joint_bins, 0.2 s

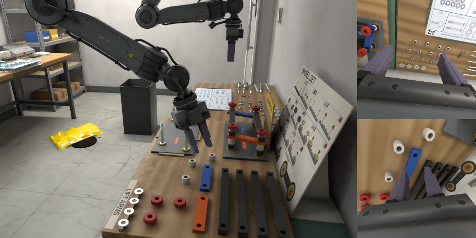R joints -40 13 -10 105 10 -44 67, 226 -276 884, 36 -9 -93, 80 54 25, 34. L joints -24 0 2 125 2 -102 -5, 292 262 1049, 0 0 -100, 0 100 0, 94. Torso joints 696. Base. Camera 298 -998 1267, -17 91 -38, 98 19 -1

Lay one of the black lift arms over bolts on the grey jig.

142 117 145 122 108 103 147 91 128 128 128 128 128 128 128 255 128 128 128 128
